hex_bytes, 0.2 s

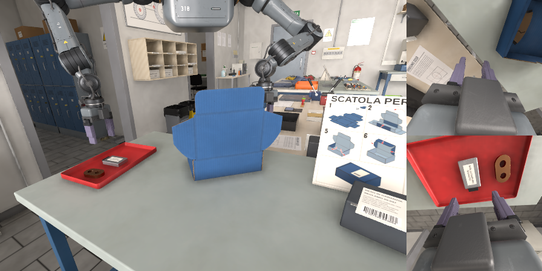R -413 258 726, 0 100 0, -36 0 -93, 79. L 252 235 808, 1 100 -9, -98 -1 -20, 40. Base. Camera 377, -1 35 94, 100 4 0

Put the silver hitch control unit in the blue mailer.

7F88017FE800800800287800800800800800800929800800800
